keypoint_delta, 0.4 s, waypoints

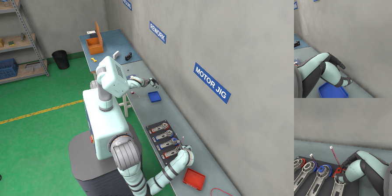R 214 1018 598, -42 68 60, 91 27 33, 8, tips 12 24 104, 13 51 105, 6 37 54. L 82 918 1077, 79 61 -9, -11 1 -99, 18, tips 12 -18 105, 13 -61 106, 5 -37 62. Base. Camera 1080, 0 70 71, 100 0 0

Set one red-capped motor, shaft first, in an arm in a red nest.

R501508502508502504493498499t501507499i501494498m500500500 L500501500500499496501499505t500500500i500500500m500500500 B500500500
